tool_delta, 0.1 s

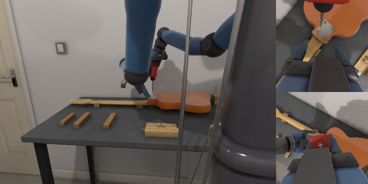R 89 136 1032, -25 88 40, 85 0 52, 46. L 31 291 987, 46 87 19, 38 0 -92, 94. Base. Camera 391, -1 27 96, 100 2 0

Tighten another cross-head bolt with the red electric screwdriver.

R506491501499500502490 L500500500 B500500500
